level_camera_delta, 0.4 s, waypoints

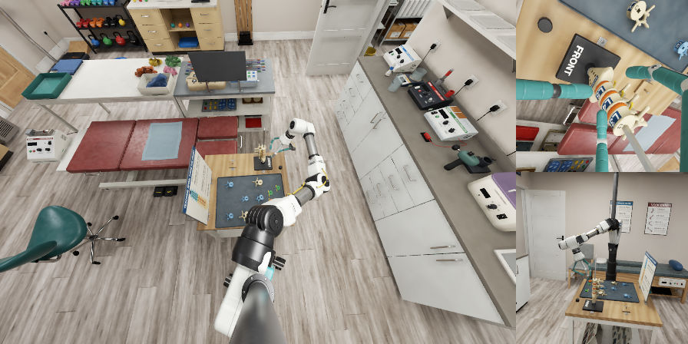R 110 1013 695, -39 92 -1, -92 -39 -5, 54, tips 0 -18 168, 35 21 199, -35 20 199. Base. Head -69 61. Camera 2031, 0 88 47, 100 0 0

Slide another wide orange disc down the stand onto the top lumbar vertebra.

R508574336499499499499t500500500i500500500m500500500 B500500500
